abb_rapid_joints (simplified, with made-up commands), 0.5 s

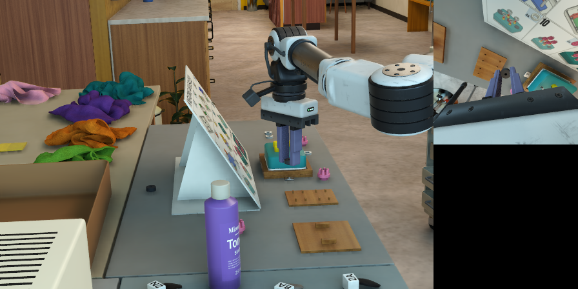R joints -43 80 91 132 99 96 -115, 565 -141 75, 0 0 -100, 44 -90 0, 19. Torso joints 576. Base. Camera 1008 1079 497, -23 -93 -29, -97 25 -4
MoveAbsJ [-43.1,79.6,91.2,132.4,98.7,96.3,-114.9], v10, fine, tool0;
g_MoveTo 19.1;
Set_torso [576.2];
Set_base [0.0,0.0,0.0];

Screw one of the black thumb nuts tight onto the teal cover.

MoveAbsJ [-24.8,77.9,89.3,127.6,99.2,97.8,-159.7], v300, fine, tool0;
g_MoveTo 9.8;
Set_base [-0.1,-0.2,0.0];
